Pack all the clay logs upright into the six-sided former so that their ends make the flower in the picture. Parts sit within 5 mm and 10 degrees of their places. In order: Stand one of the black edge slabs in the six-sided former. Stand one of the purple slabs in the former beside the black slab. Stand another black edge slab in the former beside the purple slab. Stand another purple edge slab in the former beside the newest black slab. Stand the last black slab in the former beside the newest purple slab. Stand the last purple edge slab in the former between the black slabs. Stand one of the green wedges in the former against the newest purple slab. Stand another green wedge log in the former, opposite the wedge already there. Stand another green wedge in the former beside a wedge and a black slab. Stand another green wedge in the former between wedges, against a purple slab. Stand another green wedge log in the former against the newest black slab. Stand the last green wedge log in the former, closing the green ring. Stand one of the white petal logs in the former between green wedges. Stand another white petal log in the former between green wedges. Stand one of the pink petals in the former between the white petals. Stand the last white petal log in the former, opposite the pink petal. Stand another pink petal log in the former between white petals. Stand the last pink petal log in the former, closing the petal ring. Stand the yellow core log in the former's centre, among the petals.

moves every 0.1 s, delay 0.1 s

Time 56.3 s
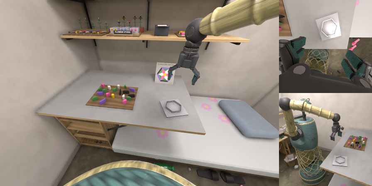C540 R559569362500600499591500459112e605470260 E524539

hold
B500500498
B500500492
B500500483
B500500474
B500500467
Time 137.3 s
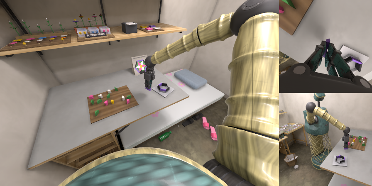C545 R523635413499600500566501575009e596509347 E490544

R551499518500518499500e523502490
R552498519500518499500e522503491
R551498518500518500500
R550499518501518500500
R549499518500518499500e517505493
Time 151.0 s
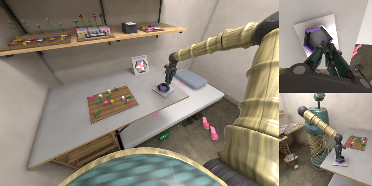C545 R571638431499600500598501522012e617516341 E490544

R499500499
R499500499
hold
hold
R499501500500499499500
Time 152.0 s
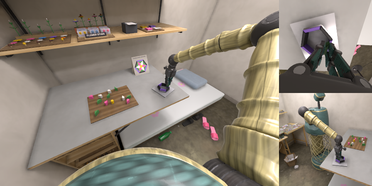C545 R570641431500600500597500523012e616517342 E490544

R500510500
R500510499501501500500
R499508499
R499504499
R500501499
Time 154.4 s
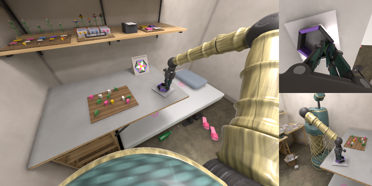C545 R570647431501600500597499522016e614519344 E490544

R501499499
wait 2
R499500500
hold
R498498499
R491491497500501500500e500496498
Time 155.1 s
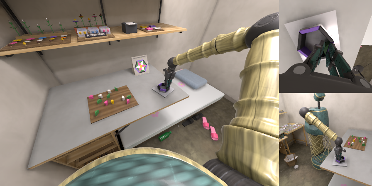C545 R570647431501600500597499522016e614519344 E490544

R480485495500503501509
R464488493500504501500
R452495490500505500500e472488508
R448498489500506500500e468489509
R448499489500506500500e467489509
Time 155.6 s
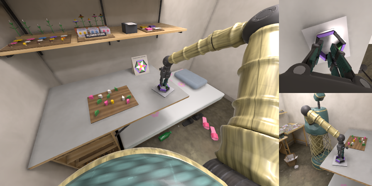C545 R553642427500600500599500516025e604513346 E490544

R448499488500506500500e465490509
R447499489500506500500e464491509
R447500489500505501500
R447499489500505501500
R448499488500506501500e461494506
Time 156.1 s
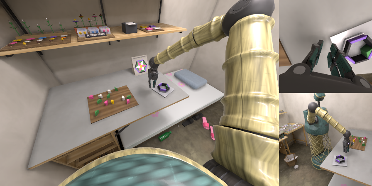C545 R528642422500600500600500506025e587509350 E490544

R448499488500506501500e463496505
R448500488500506500500e462497505
R448499489500506500500
R448499489500506501500
R448499489500505501500
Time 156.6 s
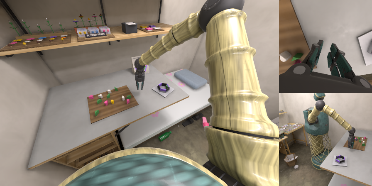C545 R499642416501600500600499494025e565506353 E490544

R448499488500505500500e461501501
R448500489500506500500
R448500489500506501500
R449500488500506501500e462503498
R448499488500506501500e462505497
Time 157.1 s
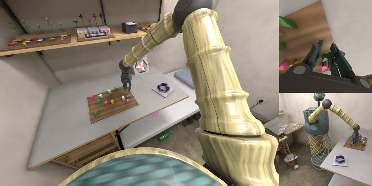C545 R471642410500600500599500483025e542506353 E490544

R448499488500505501500e461506496
R448499489500505500500e461507495
R450499489500506500500e462508495
R454501490500506501500e465508494
R462503492500505501500e470508495
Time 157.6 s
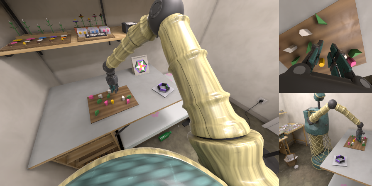C545 R441641403501600500596499471025e517511350 E490544

R472505493e478509497
R483506496501501500500e487507499
R492506498e494505500
Re498502501
hold
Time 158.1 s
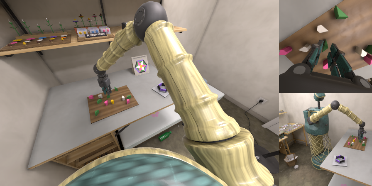C545 R430644401501600500595499468025e510514349 E490544

R500500500
hold
hold
R501500500
hold
R501500500
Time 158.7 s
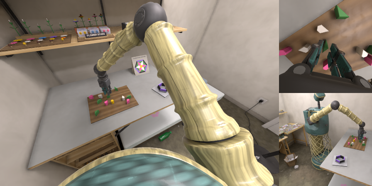C545 R430644401500600500595500468025e510514349 E490544

R502500499
hold
hold
hold
R500505500
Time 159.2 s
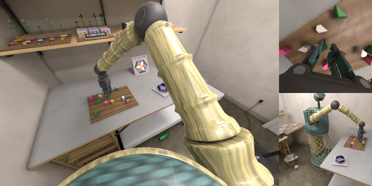C545 R430644401500600500595500468025e510514349 E490544

R501510499500501500500
R501511499
R500509500
R500505500
R500502499
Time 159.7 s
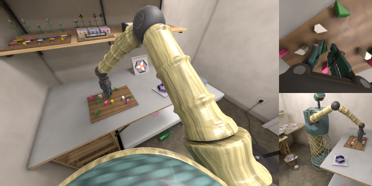C545 R431649401500600500594500467025e509516350 E490544

hold
R499500500
R499500500500500500484
R500500500
hold
hold
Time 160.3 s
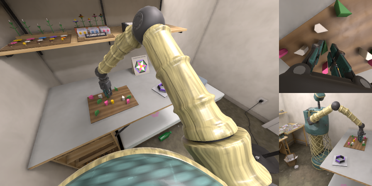C545 R431649401500600500594500467025e509516350 E490544

hold
R501500500
hold
hold
R500500500500500500496
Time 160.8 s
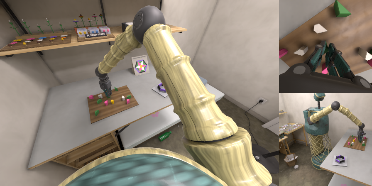C545 R431649401500600500594500467012e509516350 E490544

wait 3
R499500500
hold
hold
R499500500
R499500499
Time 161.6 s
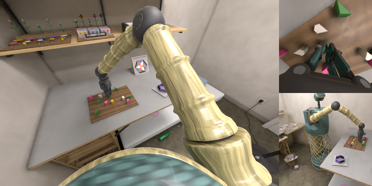C545 R431649401500600500594500467012e509516350 E490544

R499500499
R499498500
R500490500
R500480500
R500473500
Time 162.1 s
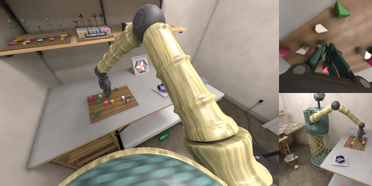C545 R430645400500600500594500467012e509514349 E490544

R500473500
R500483500
R500494499
R501500500e505502503
Re505502503
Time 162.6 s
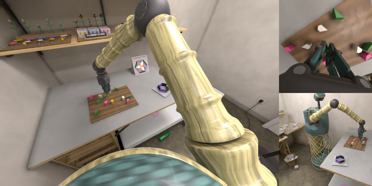C545 R430638400500600500594500467012e511509347 E490544

hold
R502500500
R515499503500498500500
R531499507500496500500
R544498509499494501500
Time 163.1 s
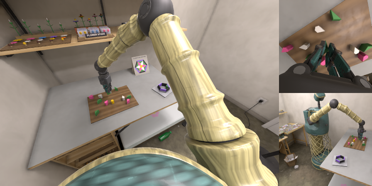C545 R437637402500600500595500470012e517508348 E490544

R550498511499493500500e541493508
R552498512500493499500e543493507
R552499511500494499500e542494505
R553499511500494500500
R554498512500493500500
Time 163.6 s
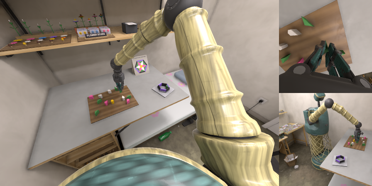C545 R462637407500600500598500481012e535505351 E490544

R554498512500493499500e543497501
R554498512500494499500e543499501
R553499511500494499500e543500500
R553498512500493499500
R553499511500493499500
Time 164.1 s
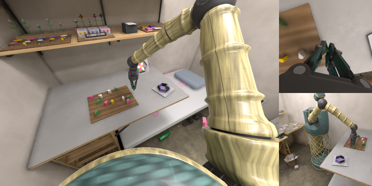C545 R492636414500600500600500493012e559504352 E490544

R552498511500493500500
R552498511500494500500e543505495
R553498512500494499500e543507495
R554499512500493499500
R553498512500493499500
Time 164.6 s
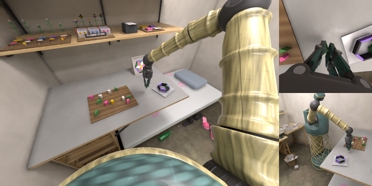C545 R520636420499600500600501506012e583506349 E490544

R553498511500493499500e538508491
R551498511500494499500e537510491
R548500510500495500500
R541502509500495500500
R527506506500496499500
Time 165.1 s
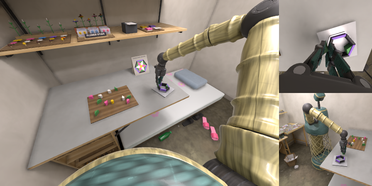C545 R548635426499600500598501518012e603510345 E490544

R514509503
R504508501
R500504500
hold
hold
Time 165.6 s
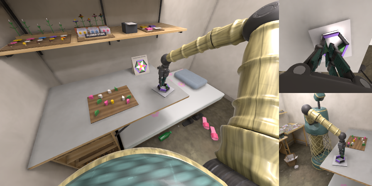C545 R554639427500600500598500521012e607513345 E490544

hold
R498500500
hold
R498499500
hold
hold
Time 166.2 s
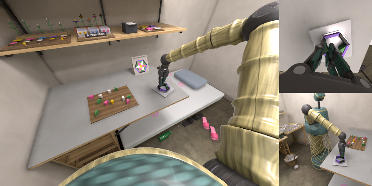C545 R553638428500600500598500521012e607513345 E490544

hold
R500501500501499500500
R500502500502499500500
R499504500
R499506500e502505502
R500508500
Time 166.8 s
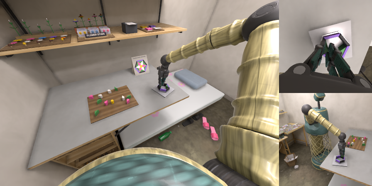C545 R553640428500600501598500522012e606513345 E490544

R501510499
R499510499
R497510499500499500500
R498508499
R500505500
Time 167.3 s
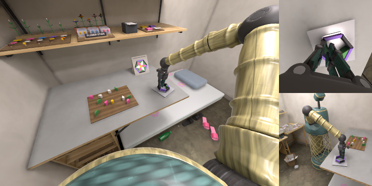C545 R553646427500600501597499522012e606516347 E490544

hold
hold
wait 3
R501499499
R502499499
hold
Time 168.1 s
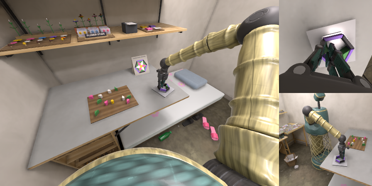C545 R554646427500600501597500522012e606516347 E490544

hold
hold
R499499500500500500510
R499499500500500500504
hold
hold
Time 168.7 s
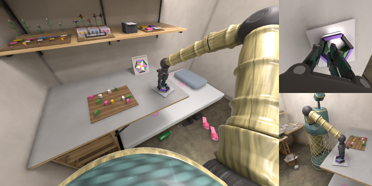C545 R554646428500600501597500522016e606516347 E490544

hold
hold
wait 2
R498500500
hold
R500500499
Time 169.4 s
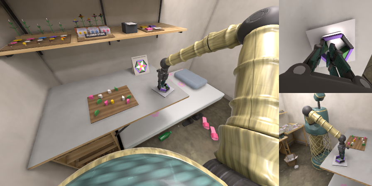C545 R553646428500600501597500522016e606516347 E490544

hold
R499499500
R497498500
R490492495499501500500
R481487489499502500509
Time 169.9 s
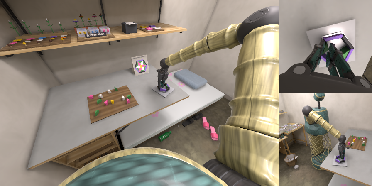C545 R553646427500600501598500522016e605515347 E490544

R468489482499503500500e485487499
R457495477500504500500e478486502
R453498475500505500500e471485503
R453499475500505500500e468486503
R453500474499505500500e467487503
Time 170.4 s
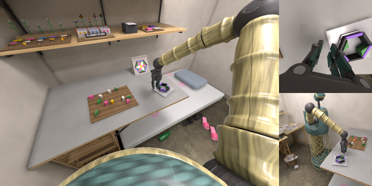C545 R533642416500600500599500515025e592507347 E490544

R453499475499505501500e466487503
R452499475500504501500e465488502
R452499475500504500500e464490501
R452499474500505500500e463490500
R453499475500505501500
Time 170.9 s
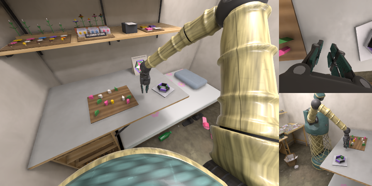C545 R510642404501600500600499507025e576501348 E490544

R454499475499504501500
R453500474499504501500
R452500474500505500500e460494497
R452499475500505500500e461495496
R453499475500505501500e460495494
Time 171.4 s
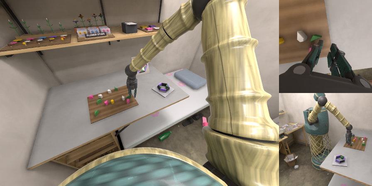C545 R484642390500600500600500498025e553497347 E490544

R454500475500505501500e460496493
R455500475499504501500e462498493
R453499475499504501500e461499491
R453499475500505500500e461499490
R453499474500505500500e461500489
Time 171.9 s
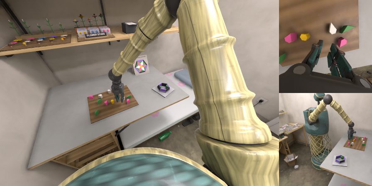C545 R456641375500600500599500488025e526495341 E490544

R454499475500504501500e463501488
R454499475500504501500e463502487
R453499475500505500500e463503487
R454500475500505500500
R459501477500504501500
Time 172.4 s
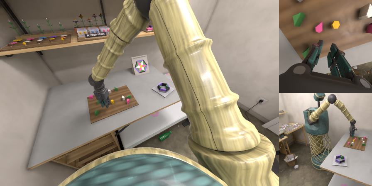C545 R433641363500600500598500480025e509495336 E490544

R465502481500503501500
R475505486500502501500
R485507492
R494506497500501500500
R499503499
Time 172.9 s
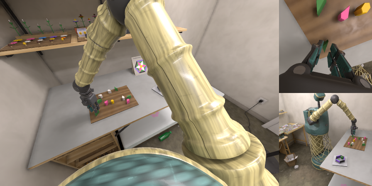C545 R417644354500600500597500475025e494499330 E490544

hold
hold
hold
hold
R501500501
hold
